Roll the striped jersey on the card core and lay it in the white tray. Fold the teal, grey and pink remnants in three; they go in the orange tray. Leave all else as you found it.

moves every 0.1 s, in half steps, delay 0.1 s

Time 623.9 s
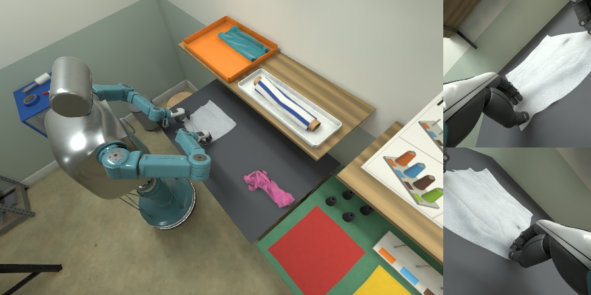C560 R439765413501600501580498560000t517542623i522555625m504550623e450689337 L404764458516598512421519441032t515478624i521431625m504431626e319716483

L507508507492500511500t500516500
L505510505492500513500i500495500
L502510500492500513500
L498510500492500511500
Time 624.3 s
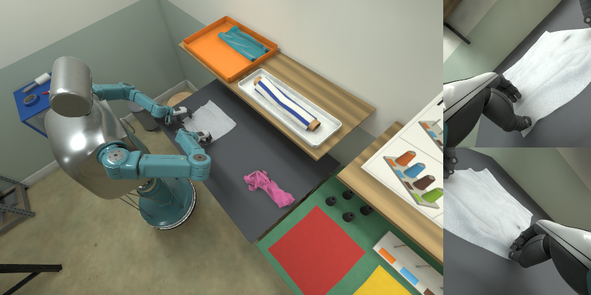C560 R439765413501600501580498560000t517542623i522555625m504550623e450689337 L405764459507600506420510440046t515487624i521425625m504425626e321714484

L498508500493500509500t500506500
L498508500495500507500
Lt500502501
Lt500500501
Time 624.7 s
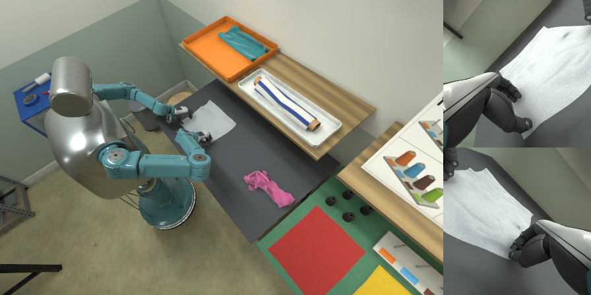C560 R439765413501600501580498560000t517542623i522555625m504550623e450689337 L405765459503600502420503440049t515489624i521425625m504425626e322714484

Lt500499501
Lt501498501
Lt501497501
L500506500t501496500
Lt501496500
Lt501495500
Lt501494500
Lt501493499
Lt501492499
Lt502492499
hold
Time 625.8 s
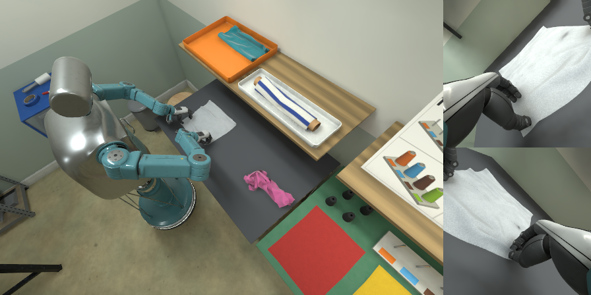C560 R439765413501600501580498560000t517542623i522555625m504550623e450689337 L405765459502600502420503440043t515484624i521425625m504425626e323714484

Lt502494500
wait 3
Lt501495499
L502506502500500500500
hold
L502506502500500500500
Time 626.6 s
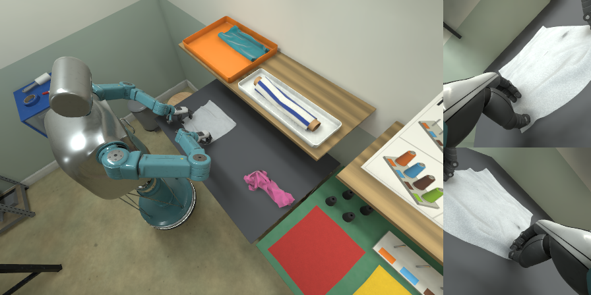C560 R439765413501600501580498560000t517542623i522555625m504550623e450689337 L405765459502600502420502440040t515480624i521425625m504425626e323714484

Lt501498500i500501500m500501500
L500506502t501491499i500506499m500504499
Lt501483497i500511498m500506498
L500508500t502478495i499514497m500508498
Lt502478494i499513497m500508498
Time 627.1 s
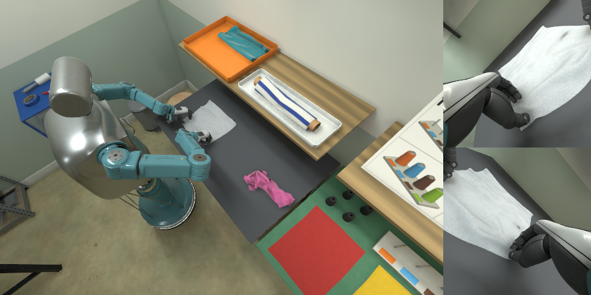C560 R439765413501600501580498560000t517542623i522555625m504550623e450689337 L405765459502600502420502440025t516471623i521433624m504430624e322714484

Lt501487496m500507499
L498506498t500499501i500503500m500504500
Lt499505503i500499501m500502501
L498508500t499507503i501498501m500500501
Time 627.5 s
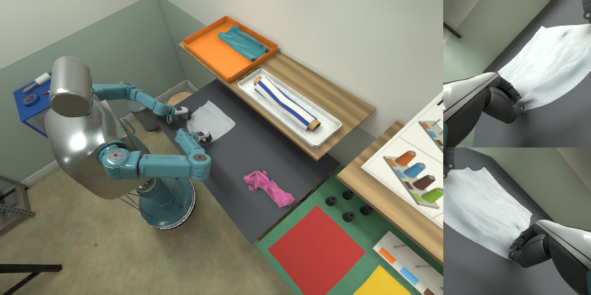C560 R439765413501600501580498560000t517542623i522555625m504550623e450689337 L405766459502600502420503440005t517460621i520441623m504437623e322714484

Lt499507503i501498502
Lt499506502i501497502m500500501
Lt499507503i500496502
Lm500500501
L496510497t499508502i500495501m500498501
Lt499510502i500494501
L496510497t499511502i500494501m500497501
L494508497500500500500t499508502i500497501m500500501
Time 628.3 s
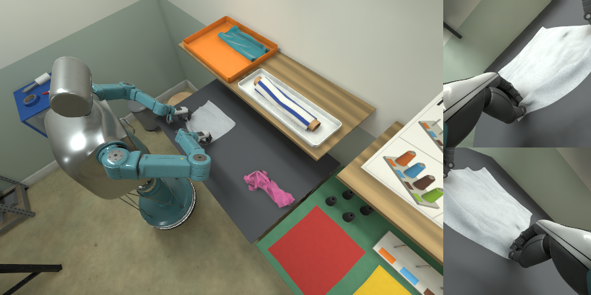C560 R439765413501600501580498560000t517542623i522555625m504550623e450689337 L405765459503600502420504440010t516463622i521439624m504436624e322714484

Lt499505502i500497501m500499501
L494510497502500500500t500495499i500503499m500502499
L494510497502500500500t501484495i500511497m500506498
L496510497502500498500t503475489i499518493m500510496
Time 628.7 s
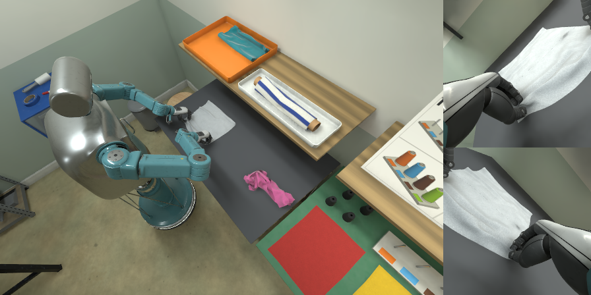C560 R439765413501600501580498560000t517542623i522555625m504550623e450689337 L404765459504600503420505440010t516463622i521438624m504436624e322714484

hold
L496506499502500498500t503481491i500513495m500506498
L496508499502500498500t503481491i500514495
L496508499503500496500t503481491m501506499
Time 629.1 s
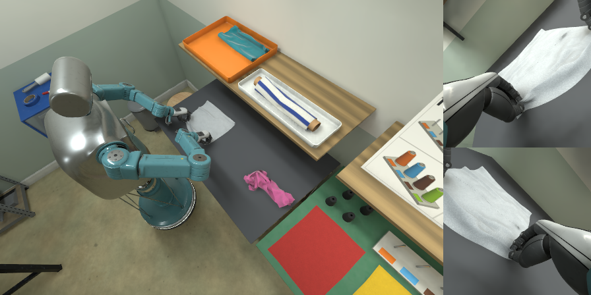C560 R439765413501600501580498560000t517542623i522555625m504550623e450689337 L404766459506600505420507440000t516456621i521442623m504442623e321715484

L496510497503500496500t502480491i499516494m501507498
L496510499502500498500t503479490
L498510500i499517493m500507497
hold
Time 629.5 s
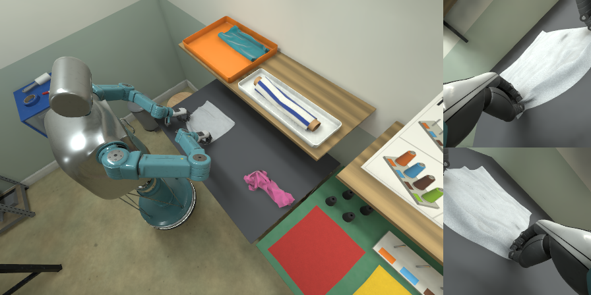C560 R439765413501600501580498560000t517542623i522555625m504550623e450689337 L404766458509599506420511441000t516456621i521442624m505442624e320715483

hold
L498508502i501518493
hold
Lt503479489
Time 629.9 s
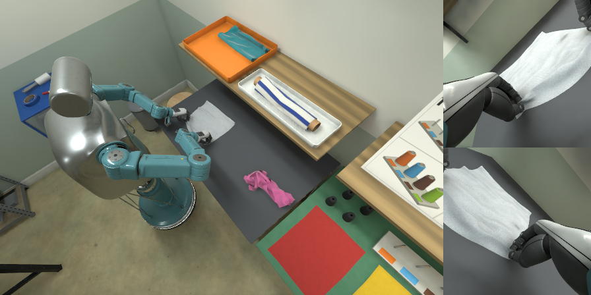C560 R439765413501600501580498560000t517542623i522555625m504550623e450689337 L404766458509599507420511441000t516456621i521442624m504443623e320715483

Lt502478489m500507497
Lt502478489
hold
Lm501507497
R502498500 L498506498
R502492500 L500502498
R502486500 L500496498t502477489
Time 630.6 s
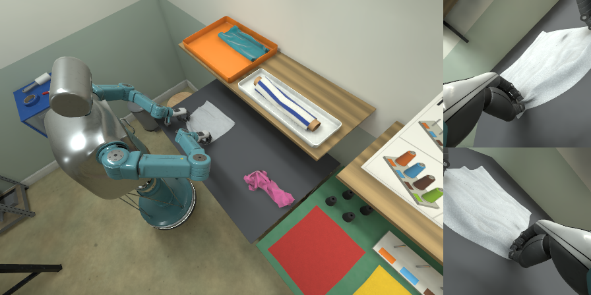C560 R439765413501600501580498560000t517542623i522555625m504550623e450689337 L404765459509599507420511440000t517456621i522442624m504444624e320715483

R502482502 L502488500i498518493
R502478502 L504482503m500508497
R503476504 L505480505t502477488i497519492
R505476505500498500500 L507480505t501476488
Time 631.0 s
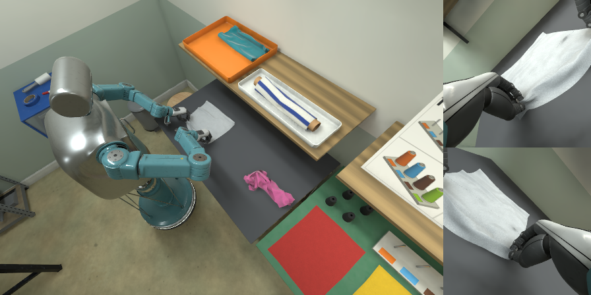C560 R440760413501600501580498560000t517542623i522555625m504550623e451687337 L404763459508599506420510441000t518456622i523442625m504444624e321714484

R507476505 L507482505500498500500i497520491
R509476507500498500500 L507482505
R511476510500498500500 L509484505500498502500m501508496
R513476512 L511484508t501475487
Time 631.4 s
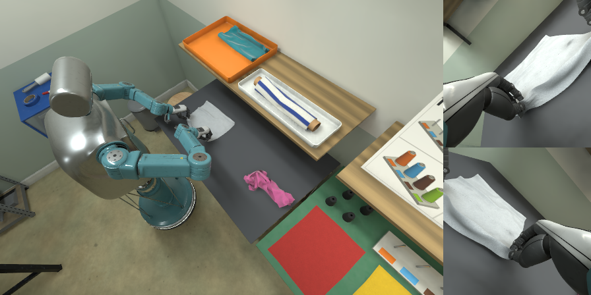C560 R441755415501600501579498561000t517542623i522555625m504550623e452684336 L406759460508599506421510440000t518456622i525442625m504444624e322713485

R515478512500498500500e505478505 L511486510i495519492
R516480514 L511488510
R516482514500498500500 L513488512498500502500
R516484514 L513490512i496520491
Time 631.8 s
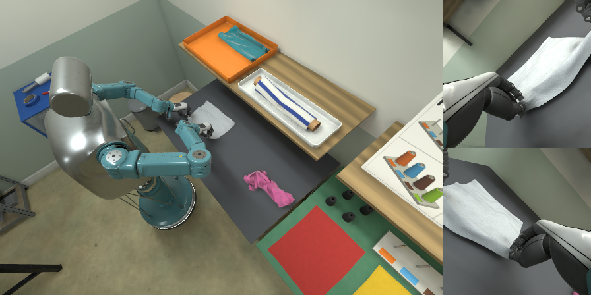C560 R444751418502600501579498562000t517542623i522555625m504550623e453680338 L408756462507600506421509439000t518457622i523442625m505445624e324712485

R516486514500498500500 L513492510500498500500
R516488514500498500500 L513494510500498500500
R518490515500498500500 L515494512498498502500
R520492517500498500500 L516494514498498502500
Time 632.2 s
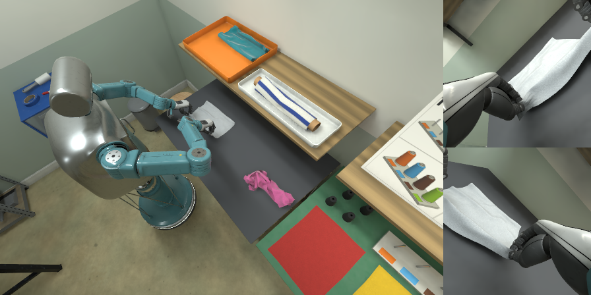C560 R448748421501600501578498563000t517542623i522555625m504550623e453678339 L411754464506600505422508439000t515456622i519442625m505445624e326711486

R520492517500498500500 L516494514500498502500e514488504
R520492517500498500500 L516494514500498502500
R522494517500498500500 L516496514
R522496519502498500500 L516498514498498500500
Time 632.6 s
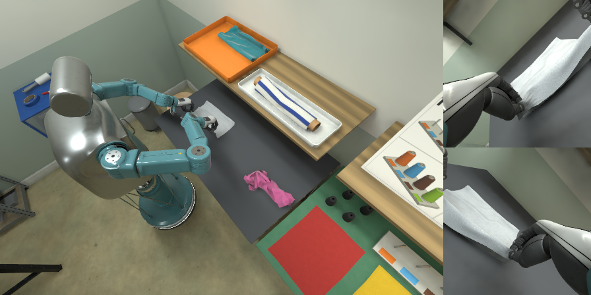C560 R452746424501600501577498564000t517542623i522555625m504550623e453677341 L414753467504600504422506437000t515456622i519442625m505445624e329709486

R522496519502498500500 L516498514498496502500
R520496517500498500500 L517498512
R520498517e500490514 L515500512
R520502517500498500500 L513502512
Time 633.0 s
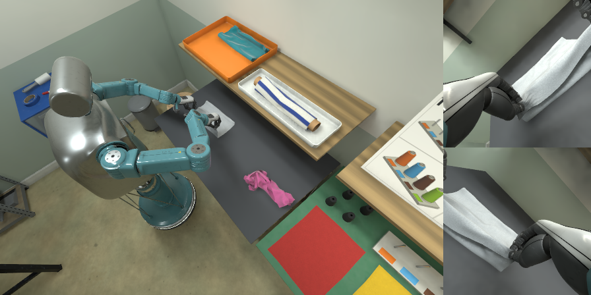C560 R456745428501600501576498565000t517542623i522555625m504550623e453676343 L418753470503600503423505436000t515456622i519442625m505445624e331708486

R520506517 L513502512498498502500
R522508517 L515504512
R522510517 L515506510
R520512517500498500500 L513508510500500502500
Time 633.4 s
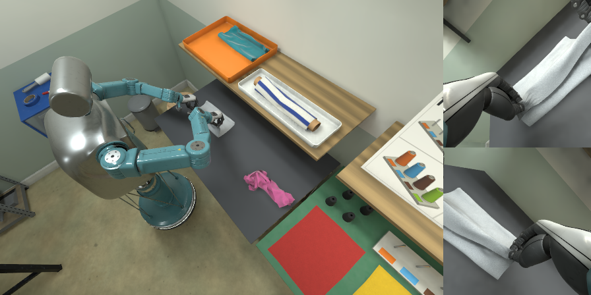C560 R461747432501600501575499566000t517542623i522555625m504550623e452676346 L420754472502600502424503435000t515456622i519442625m505445624e333708485

R520514517 L511508510
R520514515 L511508510498498502500
R516514514498500502500 L511510510
R515516512 L511510510
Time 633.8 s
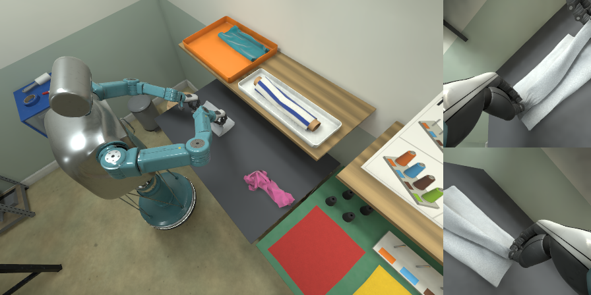C560 R465750435500600501575499566000t517542623i522555625m504550623e451678350 L423755474501600501424502435000t515456622i519442625m505445624e335708484

R515516512 L509510509
R513518510 L507510507500498502500
R513520510 L507512505
R511522510 L507514505
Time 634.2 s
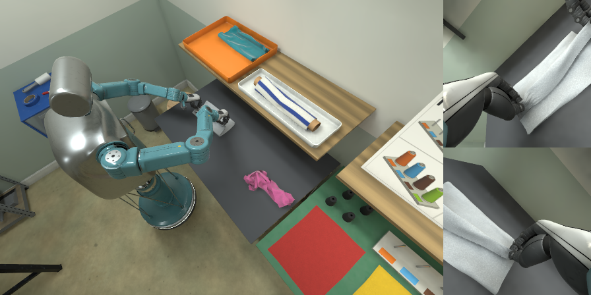C560 R467753438500600500575500566000t517542623i522555625m504550623e450680353 L425758476500600501425501434000t515456622i519442625m505445624e336708483

R511524510 L505514505
R509524507 L505514505498498500500
R507522505e496506512 L505514505
R505518505 L503512504
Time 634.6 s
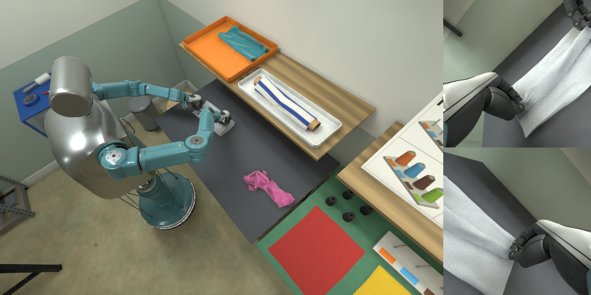C560 R470758440500600500575500566000t517542623i522555625m504550623e449683355 L426760477500600500425500433000t515456622i519442625m505445624e337709482

R505514505 L502510502500500502500
R502510502
hold
hold
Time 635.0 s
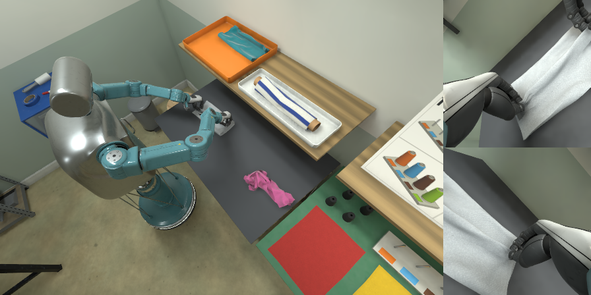C560 R470761440500600500575500566000t517542623i522555625m504550623e448684356 L426762478499600500425499433000t515456622i519442625m505445624e337709482

hold
L500502500
hold
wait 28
R502498500 L502496502
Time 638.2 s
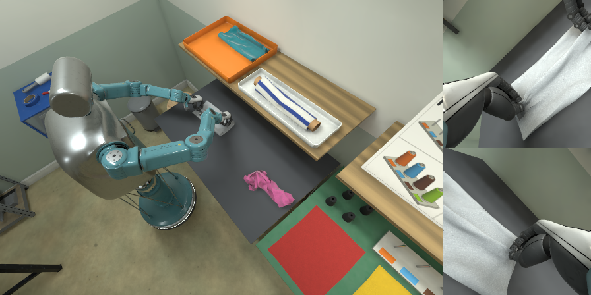C560 R470761440500600500575500566000t517542623i522555625m504550623e448684356 L426762478499600500425499433000t515456622i519442625m505445624e337709482

R504496503 L506494503
R504496503 L505492505e508490503
R502496502 L505494505e506490503
Le504494503
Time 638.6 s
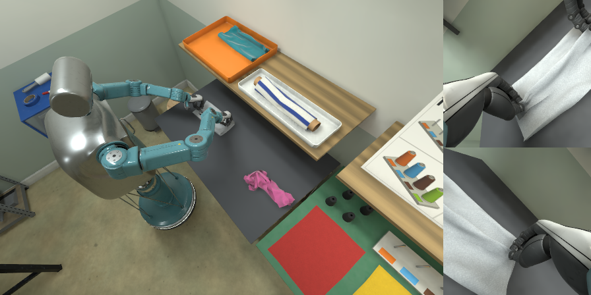C560 R471760441500600500575500566000t517542623i522555625m504550623e448683357 L427761479499600500425499433000t515456622i519442625m505445624e338708483

L502498500
hold
R502500500
hold
hold
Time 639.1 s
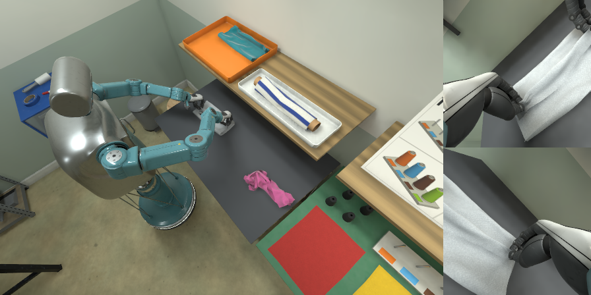C560 R471760441500600500575500566000t517542623i522555625m504550623e448683357 L428761479499600500425499433000t515456622i519442625m505445624e339707483

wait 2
Ri498481491
Rt501517492i498488494m500500499 Lt502484493i501514494m500503498
Rt499499499i500501499m500509502 Lt501502500i502501499m500495501
Rt499486502i502509501m500515503 Lt500515502i502493500m500489501
Rt499483502i501511501m500515503 Lt499517502i501491500m500489501
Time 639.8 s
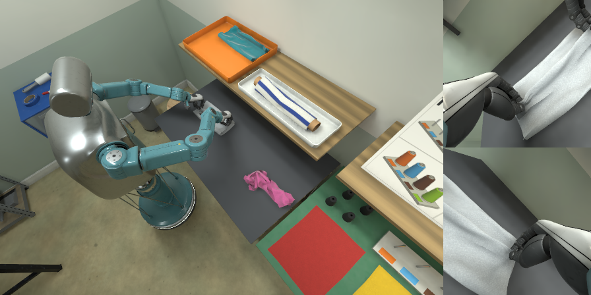C560 R471760441500600500575500566000t516542622i520557624m504555623e448683357 L428761479499600500425499433000t516457622i520442625m505442624e339707483

Rt499485502m500510501 Lt499516502i501491501
Rt500494500i500504500m500503500 Lt500506501i500496501m500497501
Rt500499500
Lt500499500i500501500
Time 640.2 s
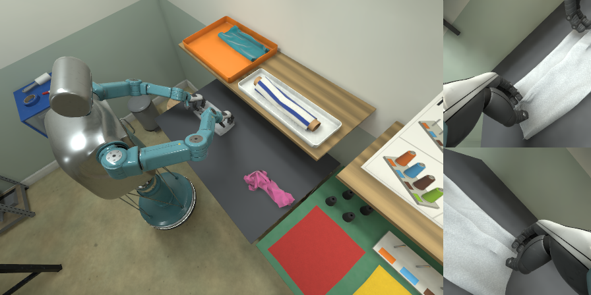C560 R471760441500600500575500566025t515527624i521567625m504567625e448683357 L428761479499600500425499433025t515473625i521433626m505433626e339707483

R500498500 L500498500
R502498500 L502498500
R502496500 L502498500
L502498500
R502498502
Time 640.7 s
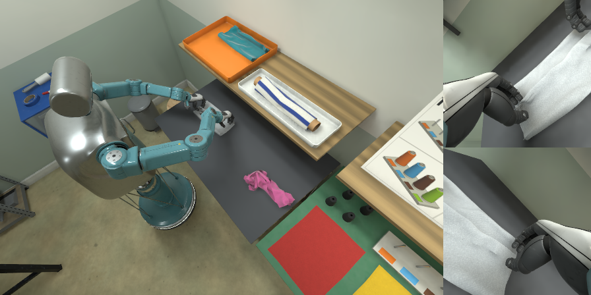C560 R471760441500600500575500566024t515527624i521567625m504567625e448683357 L428760479499600500425499433024t515473624i521434625m505433626e339707483

L500498500
hold
hold
hold
R498496500 L500496500
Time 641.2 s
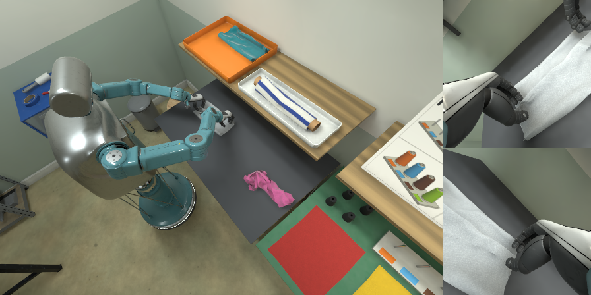C560 R472760441500600500575500566024t515527624i521567625m504567625e448683357 L428760479499600500425499433024t515473624i521434625m505433626e339707483

R496492497 L500492498
R494488497502498498500 L501488496502500498500
R490486499 L499484494
R488482498502500498500 L499482494503498496500
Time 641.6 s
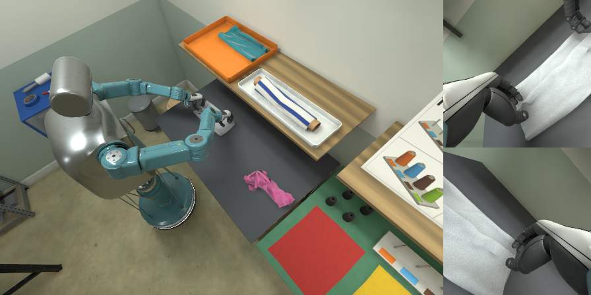C560 R470757441501600501574499567024t515527624i521567625m504567625e449682355 L428758478500600501425501433024t515473624i521434625m505433626e339707483

R488480498500500498500 L499480494
R490482497500500498500 L499482494502500498500
R492484499502500498500 L499482494
R492488499 L499486496500500498500
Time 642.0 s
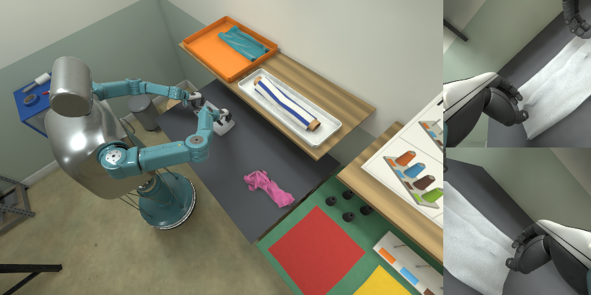C560 R468753440502600502574497567024t515527624i521567625m504567625e450681354 L428754477502600502426503433024t515473624i521434625m505433626e339706484

R494492499 L499490496500500498500
R498496500 L500496498
hold
hold
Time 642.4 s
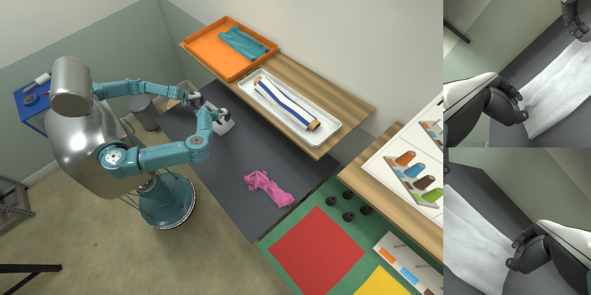C560 R467752440502600502574497567024t515527624i521567625m504567625e450680353 L428752476503600503426504433024t515473624i521434625m505433626e338706484

hold
R496500497t500494500i500506500m500506500 L498500500t500506500i500494500m500495500
R493500495500500498500t500492500i500508500m500508500 L496500497t500508500i500492500m500493500
R491502491 L494502497
R489504488i500503500 L494504497
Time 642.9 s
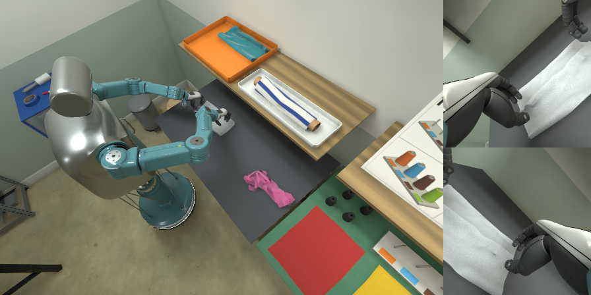C560 R466752439503600503574496567038t515521624i521574625m504573625e450680352 L427753476503600502426504433037t515479624i521427625m504427626e338706484

R485506488 L493504495500500498500
R485506488 L493506495
R486506486500500498500 L493506495
R488508486e501500490 L493508495502500500500
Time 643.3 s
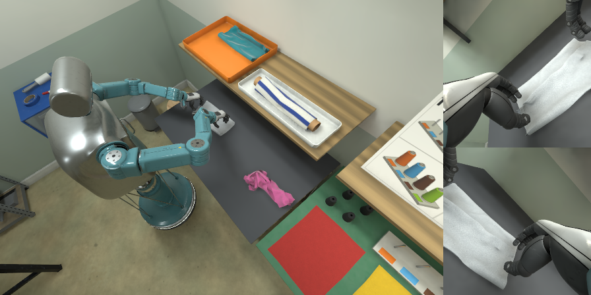C560 R463754436504600503574495567040t515519624i521574625m504574625e451681350 L426754475504600503426505433039t515480624i521426625m504426626e337707484

R487510488502500500500e501500490 L491508493
R487508490 L491508493
R487510488500500498500 L493510495500500498500
R489510488500500498500 L493510495
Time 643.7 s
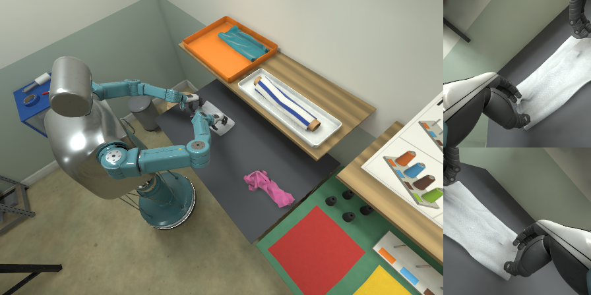C560 R461755434504600504574494567040t515519624i521574625m504574625e451682348 L424755474504600504426506433039t515480624i521426625m504426626e335709484

R489510490 L493510495
R491510491 L493512495
R491512491 L493514495
R491514493 L493514493
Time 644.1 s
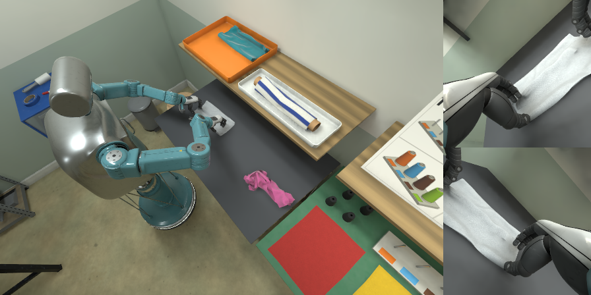C560 R459758432505600504574494567040t515519624i521574625m504574625e451684346 L422758473505600504426506433039t515480624i521426625m504426626e334710483

R493516493 L493514493
R493518493 L493516493
R493518493 L495516495
R495514495 L494516497
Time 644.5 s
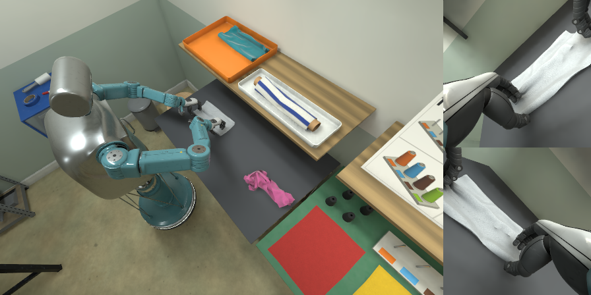C560 R457761430505600504574494567040t515519624i521574625m504574625e450686345 L421761471504600504426506433039t515480624i521426625m504426626e333712482

R496512497 L494512497
R498510498 L496510497
hold
hold
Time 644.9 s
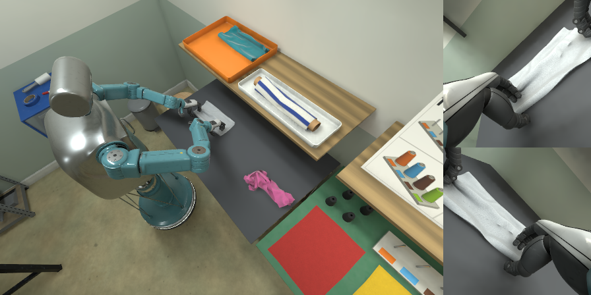C560 R457763430505600504574494567040t515519624i521574625m504574625e450687345 L420763471504600504426506433039t515480624i521426625m504426626e332712482

R500500500
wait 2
R500504500 L500504500
R500510500 L500510500
R500512500 L500514500500500502500
R502510502 L502512500
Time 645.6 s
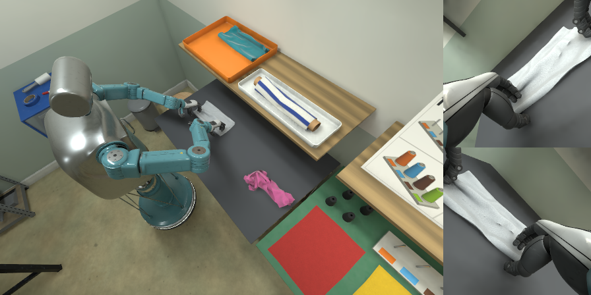C560 R457765430505600504574494567040t515519624i521574625m504574625e450688345 L420765471504600504426506433039t515480624i521426625m504426626e332713481

R500510500 L500510500
R500510500
hold
R500508500
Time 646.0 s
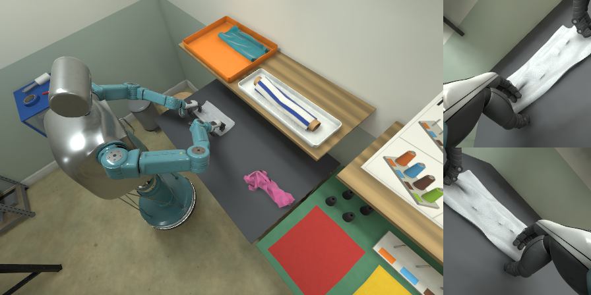C560 R457765430504600504574494567040t515519624i521574625m504574625e449688346 L420765470504600503426505433039t514480624i521426625m504426626e332713481

R500508500500500500500 L500508502
Lt501500500
Rt501503500i500499500m500499500 Lt501497500i500502500m500501500
R502506502t501513498i500492499m500496499 L502508502t501489499i500507499m500504499
R504506503t502522495i500487497m500493498 L503508504t502481496i499512498m500507498
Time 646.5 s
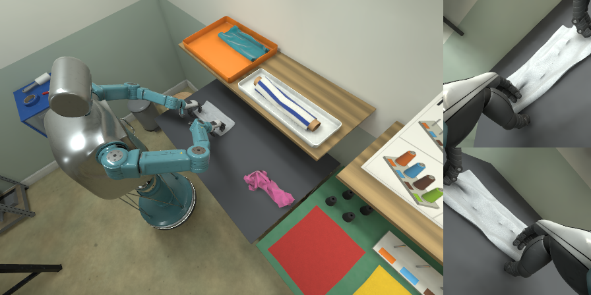C560 R457765430504600503574495567038t514520624i521572625m504573625e449688346 L420765470504600503426505433038t514480624i521428625m504427625e332713481

R507506505t503531491i499482495m500490497 L505506507t503470492i499517496m500510497
R505504505500500500500t502519494i500488497m500492498 L505506507t503476493m500508498
R504502503t502516494i500488497m500491498 L503502504t502480492i500514495m500509498
R504502503t501512496i500489497m500493499 L502502502t501487495i500511496m500508498
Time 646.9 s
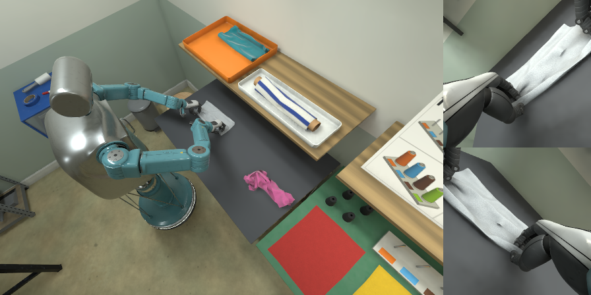C560 R458765431504600503574495567002t517544619i521559622m504563622e449688346 L421765472504600504426505433001t517456619i520441622m505438623e333713481

R504504503t501513495i499488496m500493499 L504504503t501487495i500512496m500507499
R504506503t501515494i499487496m500494499 L504506503t501486495i499513496m500506499
R506506503t501516493i499485495m500493498 L505506505t501485493i499514495m500507498
R505508505m500493498 L505508505t502484493i499515495m500508498
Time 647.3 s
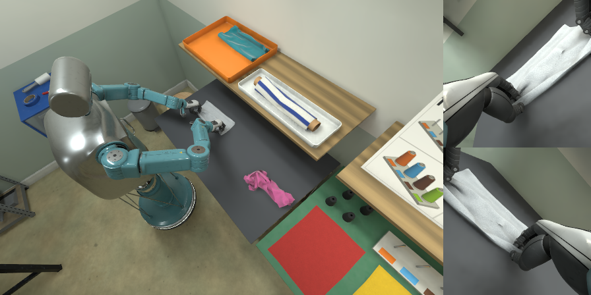C560 R458765431504600504574494567000t517544620i520559624m504559623e449688347 L422765472504600504426506433000t517455620i520442623m504441623e333713481

R507508505t502518492i500484494m500493498 L505508507t502483492i500516494m500508497
R506508503t502519492i500483494m501493498 L503508506
R506508503i500483493 L505508507t502481492i500517493m501508497
R506508503t502520491i499483493m501492497 L505508507
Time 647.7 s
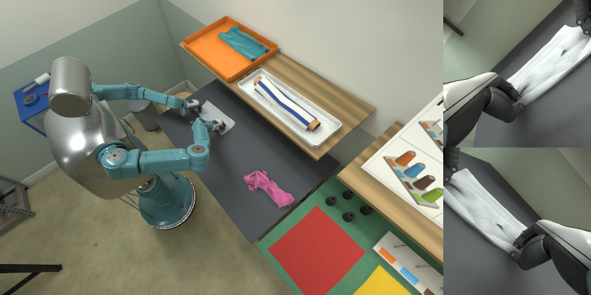C560 R459765432504600504574494567000t517543621i521558624m505558624e449688348 L423765473504600504426506433000t517456620i521442624m504442624e334713481

R505510505t502521490i498482492 L505508507
R505508505 Lt501480491i498518493m500509497
Rm500492497 Lm500509496
R504508499t503521490 Lt502479490
